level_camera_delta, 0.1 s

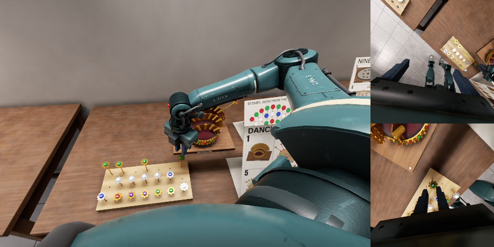R -16 487 336, -1 100 -2, 79 -1 -62, 21. L -409 153 143, 0 100 0, 81 0 58, 110. Base. Head -36 46. Camera 638, 0 72 70, 100 0 0

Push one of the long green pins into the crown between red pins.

R500502500500500500500 L500500500 E501500
